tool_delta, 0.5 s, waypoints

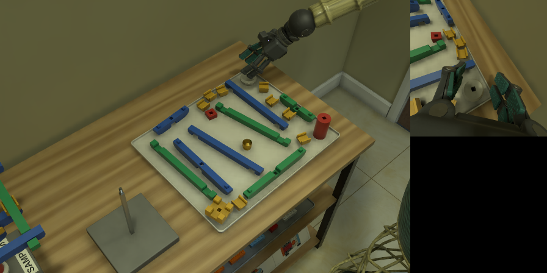R 142 1066 1181, -68 73 -2, -3 0 100, 63. Base. Camera 1147, 0 78 63, 100 0 0

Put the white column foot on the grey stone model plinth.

R470500532 B500500500
